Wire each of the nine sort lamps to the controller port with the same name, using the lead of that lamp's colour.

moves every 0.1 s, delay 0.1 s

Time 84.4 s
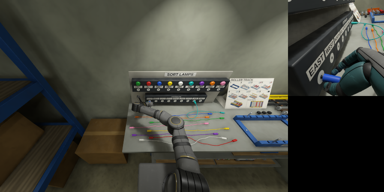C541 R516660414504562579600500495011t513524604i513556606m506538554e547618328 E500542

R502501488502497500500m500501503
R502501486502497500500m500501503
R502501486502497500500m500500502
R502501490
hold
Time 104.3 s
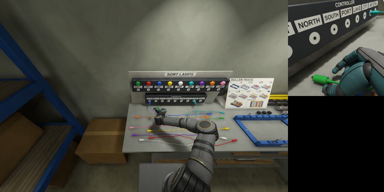C541 R541677406471559575593500536016t513519604i513560605m506536562e580610316 E500542

R501508503
hold
hold
hold
Rt499502500i500498500
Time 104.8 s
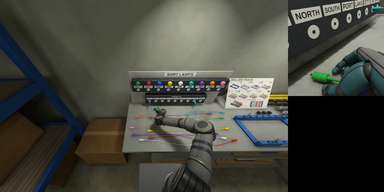C541 R542679407471559575593500536016t514519604i513560605m506536562e580612317 E500542

Rt499505500i500496500
hold
Rt499504500i500496500
Rt499504500i500496500
Ri500496500
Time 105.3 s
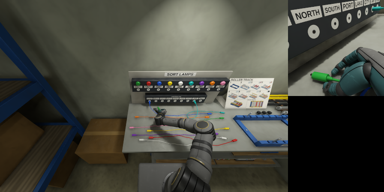C541 R542679407471559575593500536010t514524604i513556605m506536562e580612317 E500542

Rt499504500i500496500
Rt499504500i500496500
Rt499504500i500495500
Rt499504500i500495500
Rt499503499i500497499
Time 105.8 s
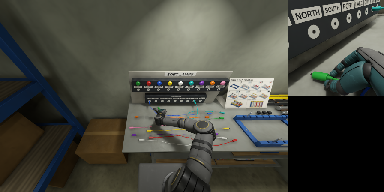C541 R542679407471559575593500536002t514528605i514550606m506536562e580612317 E500542

Rt499510497i501491497m500500499
Rt500516494i502485494m500500497
Rt500511496i502490496
Rt499505498i501495498m500500497
Rm500500497
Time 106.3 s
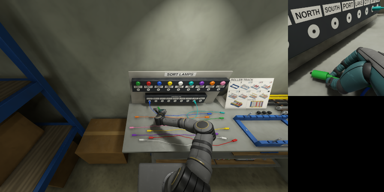C541 R542679407471559575593500536000t514533604i514546604m506536559e580612317 E500542

hold
Ri500498500m500500497
hold
Rm500500497
Rt499496501i499503501m500500507
